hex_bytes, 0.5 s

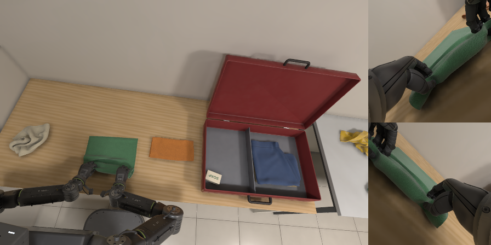R -224 1163 241, -1 94 33, -2 -33 94, 5, tips 16 35 102, 19 52 105, 4 53 105, -11 50 103, -23 49 92. L -384 1163 258, 6 95 31, -17 32 -93, 6, tips 15 -34 102, 19 -52 105, 3 -52 105, -11 -50 103, -23 -48 92. Base. Camera 1965, 11 89 45, 99 -12 0

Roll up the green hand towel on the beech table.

80475E7B88178017FBFFF7FE8127F97FB7E77F77FC7F18088047F17F98007E68008158AD7B17CF7F57F0FFF8067E27FC80081A7F880581580580581A80180081D800800800800
